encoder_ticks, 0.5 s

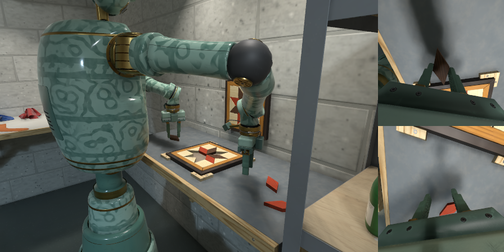R joints 88 72 -115 112 -125 73 -94, 364 -373 919, 0 1 -100, 88 47 0, 50. L joints 71 30 -95 113 96 -100 3, 355 90 924, 0 1 -100, 92 -39 -1, 38. Torso joints 413. Base. Camera -226 -869 1275, 55 79 -26, 81 -58 -2
3048,2867,735,3326,626,2877,979,50,2853,2385,968,3329,3142,905,2086,38,413,0,0,2048

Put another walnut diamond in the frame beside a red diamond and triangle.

3027,3012,750,3213,710,2834,828,50,2865,2122,959,3104,3168,908,2307,36,413,0,0,2048
